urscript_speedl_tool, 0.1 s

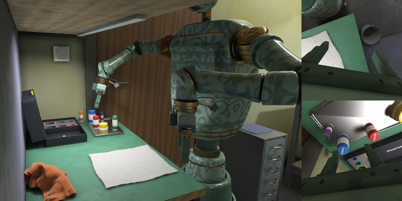R -295 281 1269, -25 97 -6, 23 0 -97, 63. L 104 276 652, -1 100 0, -5 0 -100, 110. Base. Camera 404, 1 19 98, 100 -3 0

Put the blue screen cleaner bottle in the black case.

speedl(in_tool([-0.044, -0.079, 0.062, 0.04, -0.11, 0.00]), a=5) # right
rq_move(109) # right
speedl(in_tool([0.000, 0.000, 0.000, 0.00, 0.00, 0.00]), a=5) # left
rq_move(0) # left
set_base([0.000, 0.000, 0.00])
